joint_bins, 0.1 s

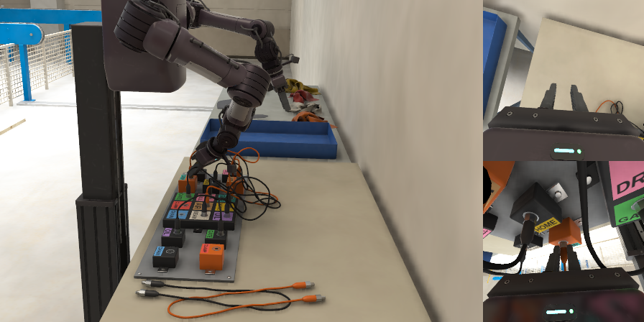R joints 63 -10 -121 80 -37 15 30, 136 197 69, -59 36 -72, -50 -87 -2, 14. L joints 113 93 -122 117 -63 -17 -59, 440 425 251, 37 6 -93, 17 -98 0, 28. Torso joints 925. Base. Camera 385 -1542 670, -5 95 -31, 100 6 2

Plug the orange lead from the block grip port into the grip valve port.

128 128 128 127 128 129 128 66 128 128 128 128 128 128 128 65 128 128 128 128
